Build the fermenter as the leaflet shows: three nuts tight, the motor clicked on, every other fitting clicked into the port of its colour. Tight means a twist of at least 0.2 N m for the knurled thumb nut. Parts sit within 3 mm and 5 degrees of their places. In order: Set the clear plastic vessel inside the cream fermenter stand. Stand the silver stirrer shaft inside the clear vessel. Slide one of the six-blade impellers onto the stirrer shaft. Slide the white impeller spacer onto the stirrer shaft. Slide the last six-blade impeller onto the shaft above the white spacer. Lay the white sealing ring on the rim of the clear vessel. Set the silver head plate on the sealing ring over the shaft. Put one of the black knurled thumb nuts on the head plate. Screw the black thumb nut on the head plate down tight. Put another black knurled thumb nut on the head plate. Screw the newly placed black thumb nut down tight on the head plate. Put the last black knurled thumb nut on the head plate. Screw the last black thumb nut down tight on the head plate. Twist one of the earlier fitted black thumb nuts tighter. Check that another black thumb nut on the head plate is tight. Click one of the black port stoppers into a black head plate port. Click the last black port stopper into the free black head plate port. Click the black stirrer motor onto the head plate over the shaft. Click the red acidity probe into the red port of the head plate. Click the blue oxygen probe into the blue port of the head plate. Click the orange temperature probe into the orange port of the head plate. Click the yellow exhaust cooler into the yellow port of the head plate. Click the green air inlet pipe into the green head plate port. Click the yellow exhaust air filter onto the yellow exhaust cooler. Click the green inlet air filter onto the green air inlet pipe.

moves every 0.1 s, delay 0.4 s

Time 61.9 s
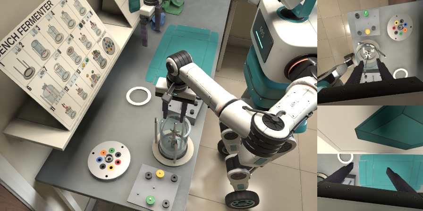C551 R492689506500600500542500591128e555627547 L511692394498600503404497529050e555625333

L471518549513479501538
L471521548514479499500
L472525546514480499500
L473528544514482499500
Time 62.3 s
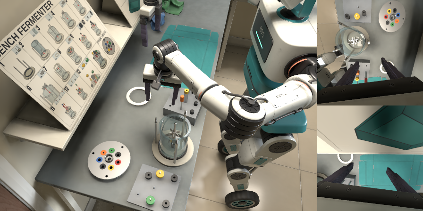C551 R492689506500600500542500591128e555627547 L498694416495598517401493510090e546628345

L476532541512487499500
L479537537508492500500
L484544531
L489548525502499501500
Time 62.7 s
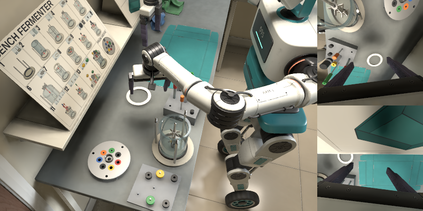C551 R492689506500600500542500591128e555627547 L486703436489594533402496478128e540637357

L492545520
L494539516
L496528511
L497518506
